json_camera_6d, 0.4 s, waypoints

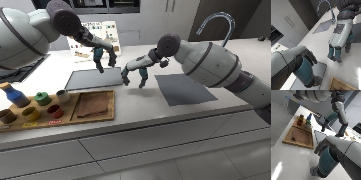R -8 -34 567, -11 73 67, -95 -27 13, 54, tips 21 21 153, 30 95 154, 6 96 154. L -149 -123 556, 0 75 66, -53 56 -63, 54, tips 21 -21 153, 30 -95 154, 6 -95 155. Base. Head 0 42. Camera 1360, 0 -74 -67
{"right": {"position": [-0.008, -0.034, 0.567], "rotation": [-0.277, 0.624, -0.731, -0.954, -0.267, 0.133], "gripper": 0.054, "thumb": [0.021, 0.021, 0.153], "index": [0.030, 0.095, 0.154], "middle": [0.006, 0.096, 0.154]}, "left": {"position": [-0.149, -0.123, 0.556], "rotation": [0.846, 0.352, -0.401, -0.533, 0.561, -0.633], "gripper": 0.054, "thumb": [0.021, -0.021, 0.153], "index": [0.030, -0.095, 0.154], "middle": [0.006, -0.095, 0.155]}, "base": [0.000, 0.000, 0.000], "head": [-0.002, 0.732]}

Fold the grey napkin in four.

{"right": {"position": [0.136, -0.051, 0.597], "rotation": [-0.568, 0.534, -0.626, -0.820, -0.431, 0.376], "gripper": 0.055, "thumb": [0.021, 0.020, 0.153], "index": [0.030, 0.095, 0.154], "middle": [0.006, 0.096, 0.154]}, "left": {"position": [-0.005, -0.095, 0.584], "rotation": [0.938, 0.230, -0.258, -0.345, 0.630, -0.695], "gripper": 0.053, "thumb": [0.021, -0.021, 0.153], "index": [0.030, -0.095, 0.154], "middle": [0.006, -0.095, 0.155]}, "base": [0.000, 0.000, 0.000], "head": [-0.003, 0.731]}
